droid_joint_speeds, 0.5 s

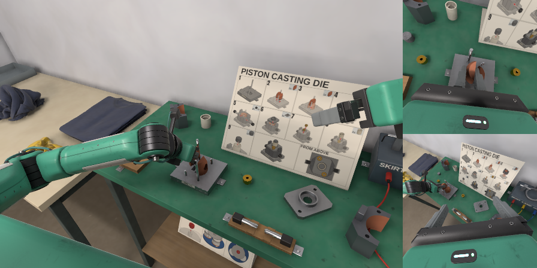R joints 55 67 -10 133 -91 89 25, 474 -297 390, 65 39 -66, 52 -85 1, 110. L joints 56 31 -67 114 -152 84 60, 621 70 86, 65 -13 -75, -20 -98 0, 18. Torso joints 640. Base. Camera 89 -202 622, 73 32 -61, 34 -94 -9

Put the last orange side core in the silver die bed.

[0.00, 0.00, 0.00, 0.00, 0.00, 0.00, 0.00, 0.00, -0.02, 0.01, -0.01, -0.02, -0.01, -0.04, -0.02, 1.00, 0.000, 0.000, 0.000, 0.000]
